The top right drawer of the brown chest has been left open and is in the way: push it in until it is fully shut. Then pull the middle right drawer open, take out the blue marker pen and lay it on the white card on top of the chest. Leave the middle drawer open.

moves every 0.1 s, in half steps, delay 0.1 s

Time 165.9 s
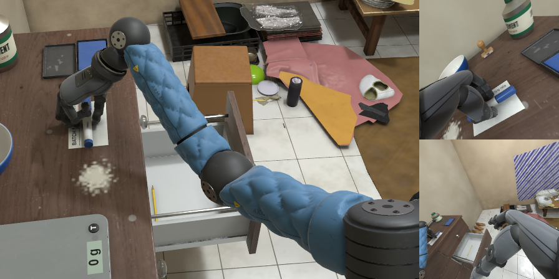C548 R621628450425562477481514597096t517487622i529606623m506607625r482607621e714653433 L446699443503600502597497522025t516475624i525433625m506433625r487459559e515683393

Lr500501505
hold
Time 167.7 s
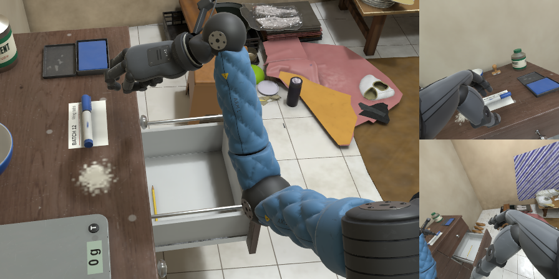C548 R622628450425562477481514597096t517487622i529606623m506607625r482607621e714654433 L472674443471591531594521525052t516487624i527419625m506419625r487460567e534697393

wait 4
L500498496
hold
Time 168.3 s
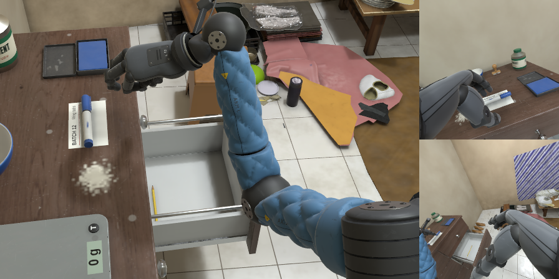C548 R622628450425562477481514597096t517487622i529606623m506607625r482607621e714654433 L472674443472591531594521525052t516487624i527419625m506419625r487460567e534697393

hold
hold
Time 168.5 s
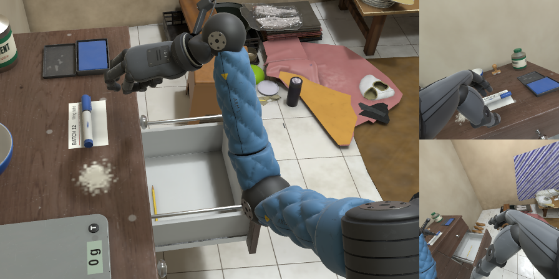C548 R622628450425562477481514597096t517487622i529606623m506607625r482607621e714654433 L472674443472591531594521525052t516487624i527419625m506419625r487460567e534697393

hold
hold
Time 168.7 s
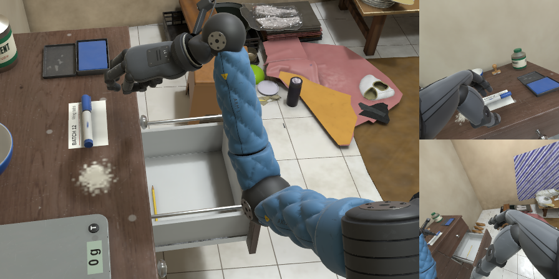C548 R622628450425562477481514597096t517487622i529606623m506607625r482607621e714654433 L472674443472591531594521525052t516487624i527419625m506419625r487460567e534697393

hold
hold
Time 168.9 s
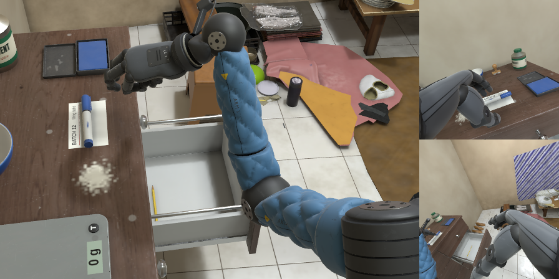C548 R622628450425562477481514597096t517487622i529606623m506607625r482607621e714654433 L472674443472591531594521525052t516487624i527419625m506419625r487460567e534697393

hold
hold
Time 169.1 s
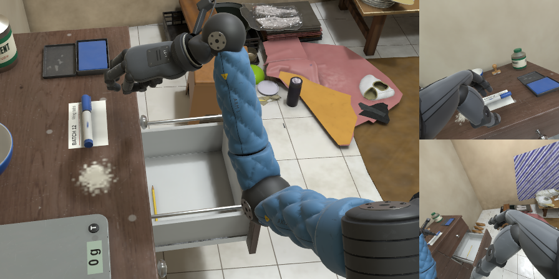C548 R622628450425562477481514597096t517487622i529606623m506607625r482607621e714654433 L472674443472591531594521525052t516487624i527419625m506419625r487460567e534697393

done
